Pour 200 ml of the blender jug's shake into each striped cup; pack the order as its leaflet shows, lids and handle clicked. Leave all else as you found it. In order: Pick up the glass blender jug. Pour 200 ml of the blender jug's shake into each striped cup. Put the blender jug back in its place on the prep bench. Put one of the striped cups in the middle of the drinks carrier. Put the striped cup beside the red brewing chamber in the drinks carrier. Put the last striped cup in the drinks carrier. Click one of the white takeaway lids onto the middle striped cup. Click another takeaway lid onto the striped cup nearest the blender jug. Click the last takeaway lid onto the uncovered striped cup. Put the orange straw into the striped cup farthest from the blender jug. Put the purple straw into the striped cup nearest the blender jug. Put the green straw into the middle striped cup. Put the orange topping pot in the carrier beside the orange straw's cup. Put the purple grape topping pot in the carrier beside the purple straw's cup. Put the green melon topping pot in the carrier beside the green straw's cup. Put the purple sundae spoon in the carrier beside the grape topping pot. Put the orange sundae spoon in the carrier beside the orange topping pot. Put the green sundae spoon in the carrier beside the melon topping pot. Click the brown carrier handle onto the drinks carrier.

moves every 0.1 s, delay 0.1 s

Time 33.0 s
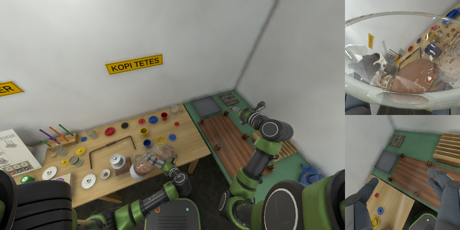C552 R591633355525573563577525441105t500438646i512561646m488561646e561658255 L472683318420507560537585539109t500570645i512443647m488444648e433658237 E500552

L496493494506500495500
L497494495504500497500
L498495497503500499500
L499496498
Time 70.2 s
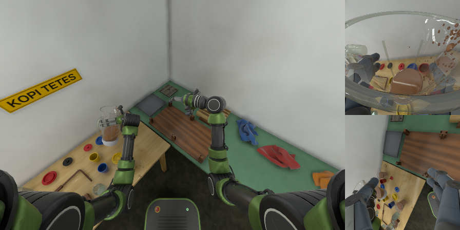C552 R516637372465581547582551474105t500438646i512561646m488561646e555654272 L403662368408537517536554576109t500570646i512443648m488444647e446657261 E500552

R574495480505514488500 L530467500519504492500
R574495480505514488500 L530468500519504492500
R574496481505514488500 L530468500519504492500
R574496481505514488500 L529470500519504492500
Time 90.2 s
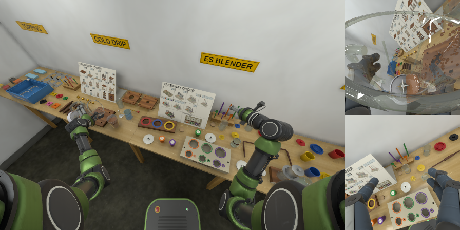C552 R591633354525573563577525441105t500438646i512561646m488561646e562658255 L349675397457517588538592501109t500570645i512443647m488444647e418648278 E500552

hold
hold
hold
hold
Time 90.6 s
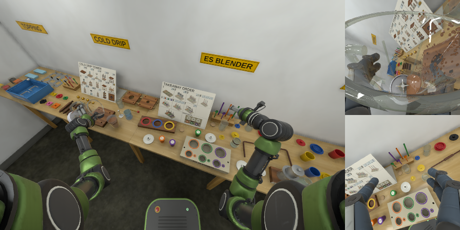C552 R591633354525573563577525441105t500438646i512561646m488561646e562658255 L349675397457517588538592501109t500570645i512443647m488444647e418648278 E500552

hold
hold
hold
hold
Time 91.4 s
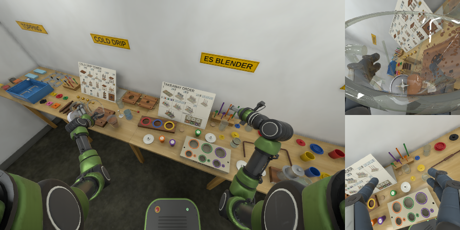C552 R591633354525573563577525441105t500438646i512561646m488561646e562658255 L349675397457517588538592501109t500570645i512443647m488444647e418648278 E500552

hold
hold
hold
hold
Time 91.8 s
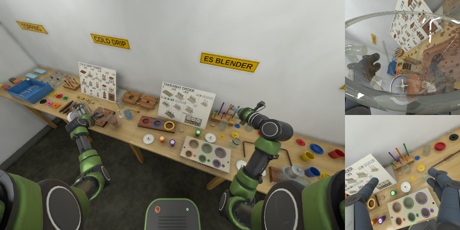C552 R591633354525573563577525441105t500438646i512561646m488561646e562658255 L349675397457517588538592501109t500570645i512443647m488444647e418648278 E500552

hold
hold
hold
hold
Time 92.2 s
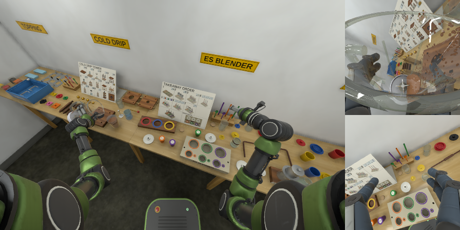C552 R591633354525573563577525441105t500438646i512561646m488561646e562658255 L349675397457517588538592501109t500570645i512443647m488444647e418648278 E500552

hold
hold
L516487497499502497500
L532476496498505492500
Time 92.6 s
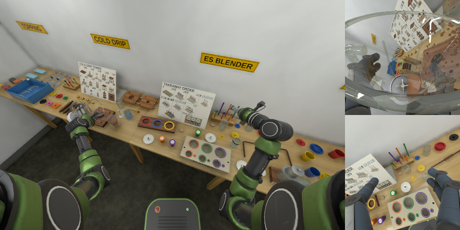C552 R591633354525573563577525441105t500438646i512561646m488561646e562658255 L349675397457517588538592501109t500570645i512443647m488444647e419648278 E500552

L550464495497508487500
L559457495496509484500
L564455497496509482500
L565456500497509481500
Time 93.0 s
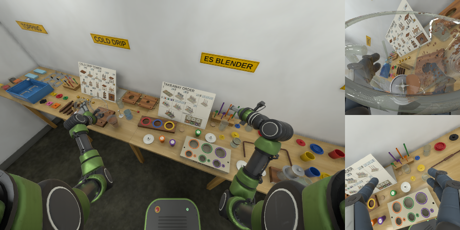C552 R591633354525573563577525441105t500438646i512561646m488561646e562658255 L365664396468527591554584494109t500570646i512443647m488444647e422650276 E500552

L565462502498509480500
L566467503498509480500
L568473502498510480500
L570477500498511481500
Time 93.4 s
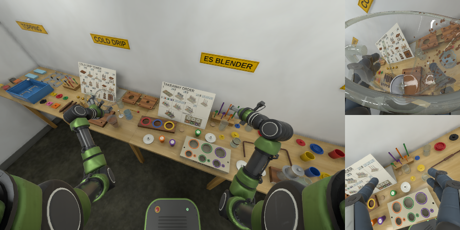C552 R591633355525573563577525441105t500438646i512561646m488561646e562658255 L387653397485536592572568486109t500570646i512443647m488444647e425649278 E500552

L572481498497512481500
L572485496496513481500
L572489494496513481500
L571492493496513481500
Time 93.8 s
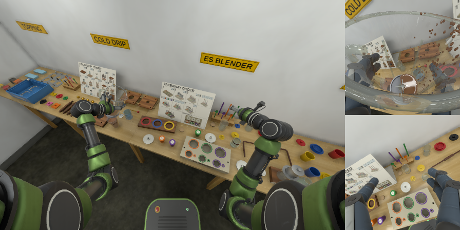C552 R591633354525573563577525441105t500438646i512561646m488561646e562658255 L412647397507540591584548473109t500570646i512443647m488444647e428650279 E500552

L570494491495512481500
L568495489494512481500
L566496487494512481500
L563498486494512481500
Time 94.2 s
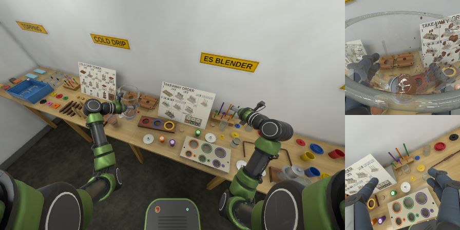C552 R591633354525573563577525441105t500438646i512561646m488561646e562658255 L436646395529541586588525459109t500570646i512443647m488444647e432651278 E500552

L555499486494510483500
L544499488495508486500
L527498491497505492500
hold
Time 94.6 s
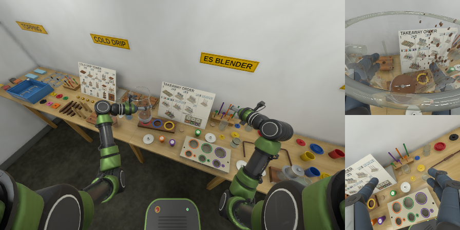C552 R591633354525573563577525441105t500438646i512561646m488561646e562658255 L454646391546540580585505448109t500570646i512443647m488443647e435652277 E500552

hold
hold
L500497498500501499500t500455504i500535497
hold
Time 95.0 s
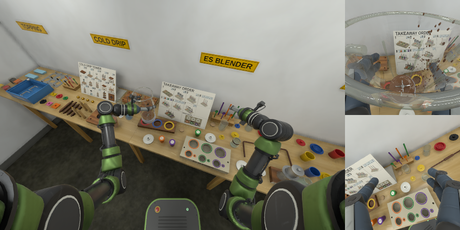C552 R591633354525573563577525441105t500438646i512561646m488561646e562658255 L456646390548539579585504447109t500570646i512443647m488443647e435652277 E500552

hold
hold
hold
B500499498
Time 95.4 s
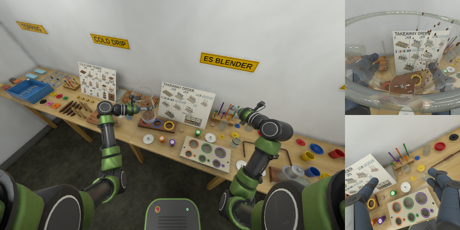C552 R591633354525573563577525441105t500438646i512561646m488561646e562658255 L456646390549539578584503446108t500568646i512441647m488442647e435652277 E500552

B501494492
B501487480
L502497499500500500500 B502479467
B502471455
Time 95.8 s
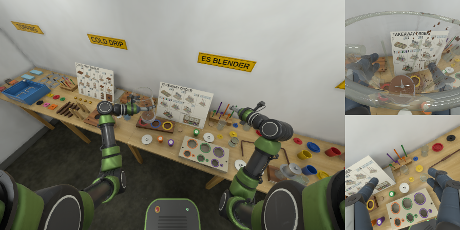C552 R591633355525573563577524441105t500438646i512561646m488561646e566658254 L457646390549539578584502446108t500567646i512441647m488442647e439652278 E500552

B502463444
L504497498 B501457435
B501454428
L501497496500499500500 B502451423
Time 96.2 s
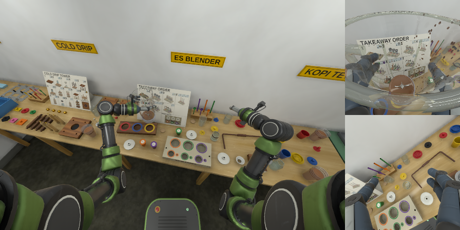C552 R591633354525574563577525441105t500438646i512561646m488561646e566658253 L457646390549539578584502446108t500567646i512441647m488442647e440652278 E500552

B502449419
B501448418
B501449420
B501451424
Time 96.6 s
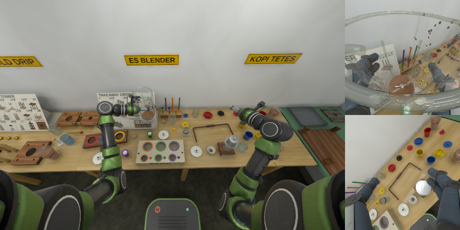C552 R591633354525574563577525441105t500438646i512561646m488561646e565658253 L456646390548539578585502447108t500567646i512441647m488442647e440652278 E500552

B502455430
B502460437
B502466447
B501473458
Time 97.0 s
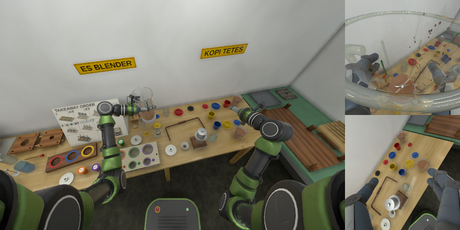C552 R590634354524574563577525441105t500438646i512561646m488561646e562658254 L456646390548539579585502447108t500567646i512441647m488442647e437652277 E500552

B501481470
B501490483
B502496492
B505496490
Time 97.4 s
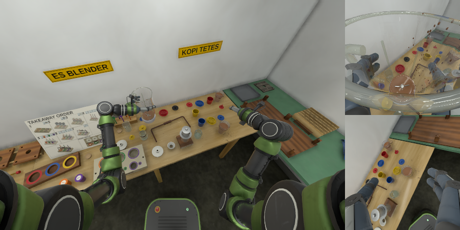C552 R590633354524574563577525441105t500438646i512561646m488561646e560658255 L455646390548539579585502447108t500567646i512441646m488442647e434652277 E500552

B510491478
B516484464
B521477452
B525472442
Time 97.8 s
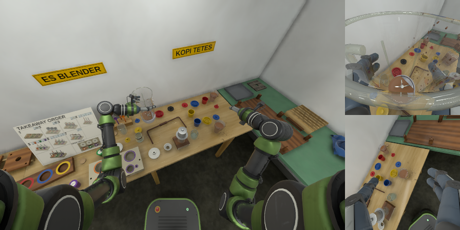C552 R592633355525573563577524441105t500438646i512561646m488561646e566658256 L457646391548539579585502447108t500567646i512441646m488442647e440652280 E500552

L505497500500500500500 B529468434
B531465427
B533463423
B533463420
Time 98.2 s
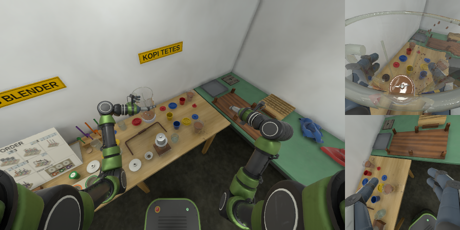C552 R591633354525574563577525441105t500438646i512561646m488561646e565658255 L456646390548539578585502447108t500567646i512441646m488442647e439652280 E500552

B534463419
L501497497 B533463421
B532464425
B529467431
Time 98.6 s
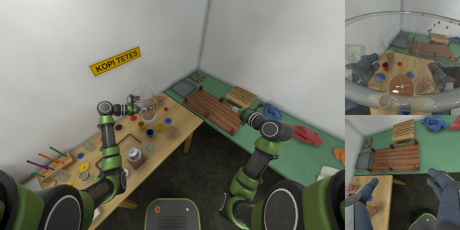C552 R591633354525574563577525441105t500438646i512561646m488561646e564658254 L456646390548539579585502447108t500567646i512441646m488442647e439652279 E500552

B526472439
B522477449
B517482460
B512488473
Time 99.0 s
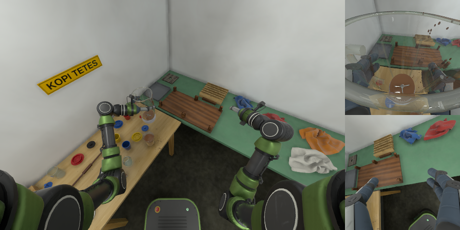C552 R590634354524574563577525441105t500438646i512561646m488561646e562658254 L456646390548539579585502447108t500567646i512441646m488442647e436652277 E500552

B507494486
Lt500458502i500538498
hold
hold
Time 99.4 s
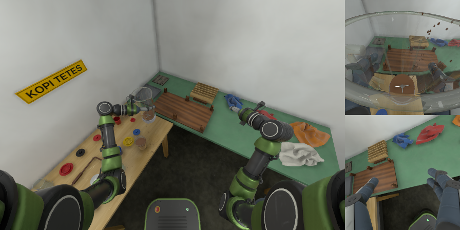C552 R590633354525574563577525441105t500438646i512561646m488561646e561658254 L456646390548539579585502447108t500567646i512441646m488442647e435652276 E500552

hold
hold
L501500501
L499511508
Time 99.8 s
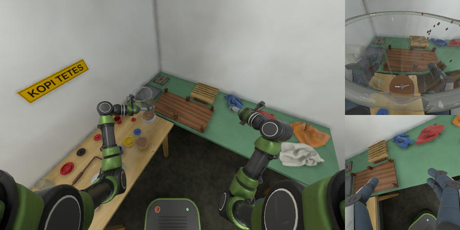C552 R591633355525573563577525441105t500438646i512561646m488561646e562658255 L456646390548539579585502447108t500566646i512441646m488442647e435652277 E500552

L497524516500501501500
L496540527499502502500
L496549534499502503500
L496553536
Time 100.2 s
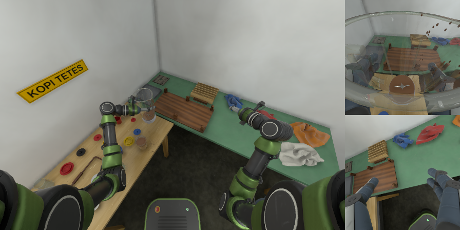C552 R591633355525573563577525441105t500438646i512561646m488561646e562658255 L455656397549539578584503446108t500566646i512441646m488442647e434649283 E500552

L497551532500501502500
L497544521500501502500
L498537510
L499530501
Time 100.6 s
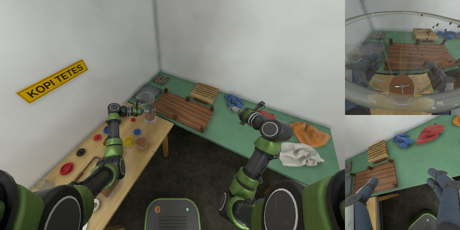C552 R591633354525573563577525441105t500438646i512561646m488561646e562658254 L454674408550541577583504444108t500566646i512441646m488442647e433644291 E500552

L499525498
L500518498
L500511498
L500504499
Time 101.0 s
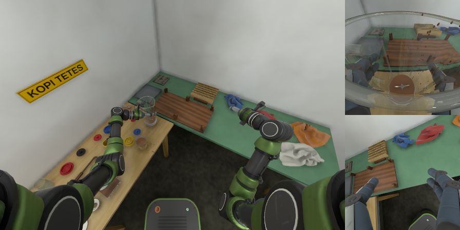C552 R591633354525573563577525441105t500438646i512561646m488561646e562658255 L454684408550541577583505444108t500566646i512441646m488442647e432643292 E500552

hold
hold
L500501499
hold
